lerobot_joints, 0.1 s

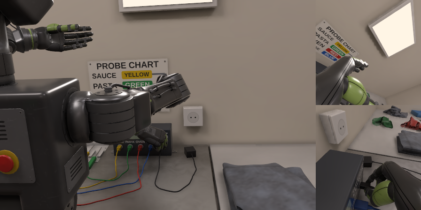R joints 90 23 -118 78 -125 88 -8, 614 -249 852, 51 -6 -86, -12 -99 0, 0, tips 13 44 120, 15 66 126, 7 45 63, -10 43 56, -22 42 51. L joints 75 14 -32 134 42 -79 138, 365 -64 1337, 5 -99 9, -100 -4 9, 96, tips 15 12 123, 21 -106 124, 4 -106 125, -13 -107 122, -28 -104 102. Torso joints 398. Base. Camera -533 -386 1325, 96 11 -25, 10 -99 -5
{"right_j1.pos": 89.9, "right_j2.pos": 23.3, "right_j3.pos": -118.0, "right_j4.pos": 78.0, "right_j5.pos": -125.1, "right_j6.pos": 87.8, "right_j7.pos": -8.0, "right_grip.pos": 0, "right_thumb_x.pos": 13.3, "right_thumb_y.pos": 44.5, "right_thumb_z.pos": 120.1, "right_index_x.pos": 14.9, "right_index_y.pos": 65.7, "right_index_z.pos": 126.3, "right_middle_x.pos": 6.7, "right_middle_y.pos": 45.4, "right_middle_z.pos": 63.1, "right_ring_x.pos": -10.0, "right_ring_y.pos": 43.2, "right_ring_z.pos": 56.0, "right_little_x.pos": -21.9, "right_little_y.pos": 42.1, "right_little_z.pos": 50.9, "left_j1.pos": 74.6, "left_j2.pos": 14.4, "left_j3.pos": -31.9, "left_j4.pos": 133.6, "left_j5.pos": 42.5, "left_j6.pos": -79.3, "left_j7.pos": 138.4, "left_grip.pos": 100, "left_thumb_x.pos": 15.0, "left_thumb_y.pos": 12.0, "left_thumb_z.pos": 123.1, "left_index_x.pos": 21.1, "left_index_y.pos": -105.6, "left_index_z.pos": 124.2, "left_middle_x.pos": 4.0, "left_middle_y.pos": -106.2, "left_middle_z.pos": 125.3, "left_ring_x.pos": -12.6, "left_ring_y.pos": -106.9, "left_ring_z.pos": 121.5, "left_little_x.pos": -28.1, "left_little_y.pos": -104.4, "left_little_z.pos": 102.2, "t1.pos": 398.2, "forward.pos": 0.0, "left.pos": 0.0, "turn_left.pos": 0.0}

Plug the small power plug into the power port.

{"right_j1.pos": 89.9, "right_j2.pos": 23.9, "right_j3.pos": -118.1, "right_j4.pos": 78.2, "right_j5.pos": -125.3, "right_j6.pos": 87.4, "right_j7.pos": -8.2, "right_grip.pos": 0, "right_thumb_x.pos": 12.4, "right_thumb_y.pos": 43.3, "right_thumb_z.pos": 120.2, "right_index_x.pos": 14.4, "right_index_y.pos": 66.6, "right_index_z.pos": 126.4, "right_middle_x.pos": 5.8, "right_middle_y.pos": 44.9, "right_middle_z.pos": 63.4, "right_ring_x.pos": -10.2, "right_ring_y.pos": 43.5, "right_ring_z.pos": 55.9, "right_little_x.pos": -21.5, "right_little_y.pos": 42.1, "right_little_z.pos": 50.8, "left_j1.pos": 74.6, "left_j2.pos": 14.4, "left_j3.pos": -31.9, "left_j4.pos": 133.6, "left_j5.pos": 42.5, "left_j6.pos": -79.2, "left_j7.pos": 138.3, "left_grip.pos": 100, "left_thumb_x.pos": 15.0, "left_thumb_y.pos": 12.0, "left_thumb_z.pos": 123.1, "left_index_x.pos": 21.1, "left_index_y.pos": -105.6, "left_index_z.pos": 124.2, "left_middle_x.pos": 4.0, "left_middle_y.pos": -106.2, "left_middle_z.pos": 125.3, "left_ring_x.pos": -12.6, "left_ring_y.pos": -106.9, "left_ring_z.pos": 121.5, "left_little_x.pos": -28.2, "left_little_y.pos": -104.4, "left_little_z.pos": 102.2, "t1.pos": 398.3, "forward.pos": -0.2, "left.pos": -0.1, "turn_left.pos": 0.0}
